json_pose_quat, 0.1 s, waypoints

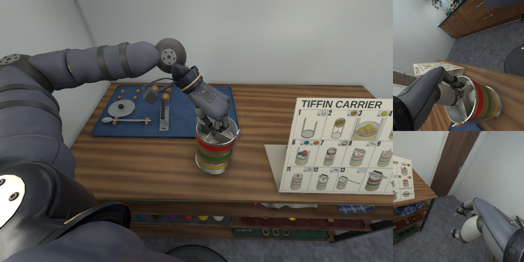R 208 -550 323, 35 -1 -94, 80 -52 30, 26, tips 15 26 124, 24 67 125, 6 67 125, -10 40 66, -21 39 59. L 422 156 181, 16 -9 -98, 10 99 -8, 0, tips 15 -41 124, 24 -52 126, 6 -52 125, -10 -42 56, -22 -42 51. Head 30 49. Camera 118 39 543, 57 33 -75, 50 -87 0
{"right": {"position": [0.208, -0.550, 0.323], "rotation": [0.092, 0.859, 0.480, 0.151], "gripper": 0.026, "thumb": [0.015, 0.026, 0.124], "index": [0.024, 0.067, 0.125], "middle": [0.006, 0.067, 0.125], "ring": [-0.010, 0.040, 0.066], "little": [-0.021, 0.039, 0.059]}, "left": {"position": [0.422, 0.156, 0.181], "rotation": [0.084, 0.046, 0.994, -0.042], "gripper": 0.000, "thumb": [0.015, -0.041, 0.124], "index": [0.024, -0.052, 0.126], "middle": [0.006, -0.052, 0.125], "ring": [-0.010, -0.042, 0.056], "little": [-0.022, -0.042, 0.051]}, "head": [0.520, 0.849]}

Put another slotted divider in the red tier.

{"right": {"rotation": [0.092, 0.860, 0.479, 0.151], "thumb": [0.015, 0.025, 0.124], "index": [0.024, 0.066, 0.125], "middle": [0.006, 0.067, 0.126]}, "left": {"position": [0.423, 0.159, 0.181], "rotation": [0.085, 0.046, 0.994, -0.042], "thumb": [0.021, -0.079, 0.102], "index": [0.018, -0.031, 0.115], "middle": [0.005, -0.033, 0.114], "ring": [-0.010, -0.041, 0.057], "little": [-0.021, -0.041, 0.052]}, "head": [0.513, 0.848]}
